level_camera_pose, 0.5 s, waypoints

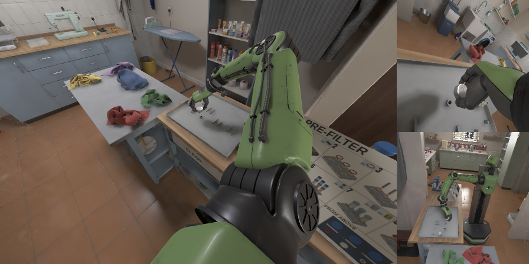R 6 479 602, -2 99 14, -100 0 -10, 32, tips 14 23 124, 24 70 125, 6 70 125, -10 42 57. Base. Head -49 48. Camera 562, 0 75 66, 100 0 0
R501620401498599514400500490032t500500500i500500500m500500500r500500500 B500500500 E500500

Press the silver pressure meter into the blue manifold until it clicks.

R499613398499600507401500485018t502520495i499490498m500490497
